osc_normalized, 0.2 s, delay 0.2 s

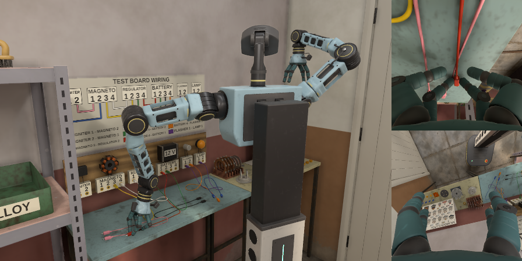R 266 -393 625, 0 0 -100, 0 100 0, 112, tips 19 -66 131, 19 66 131, -19 66 131, -19 -66 131. L 161 519 11, -13 32 -94, -93 -36 0, 29, tips 19 23 109, 19 -23 109, -19 -12 132, -19 12 133. Base. Camera -946 686 692, 90 -37 -22, -38 -93 -1

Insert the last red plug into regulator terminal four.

[0.000, 0.000, 0.000, 0.000, 0.000, 0.000, -1.00, 0.000, 0.000, 0.000, 0.000, 0.000, 0.000, 0.000, 0.000, 0.000, 0.000, 0.000, 0.000, 0.000, 0.000, 0.000, 0.000, 0.000, 0.000, 0.46, 0.000, 0.000, 0.000, 0.000, 0.000, 0.000, 0.000, 0.028, -0.018, 0.000, -0.029, -0.018, 0.000, 0.000, 0.000]
